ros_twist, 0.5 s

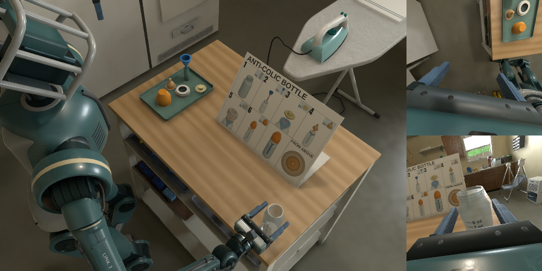R 567 -337 94, 94 35 -1, 35 -94 -1, 78. L 234 539 349, 0 0 -100, 0 -100 0, 110. Base. Camera 189 -755 1185, 20 57 -80, 94 -34 0

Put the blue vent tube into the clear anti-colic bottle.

right_twist: {linear: {x: 0.004, y: 0.000, z: 0.001}, angular: {x: 0.00, y: -0.01, z: 0.00}}
right_gripper: {position: 0.050}
left_twist: {linear: {x: 0.000, y: 0.000, z: 0.000}, angular: {x: 0.00, y: 0.00, z: 0.00}}
left_gripper: {position: 0.110}
cmd_vel: {linear: {x: 0.000, y: 0.000}, angular: {z: 0.000}}
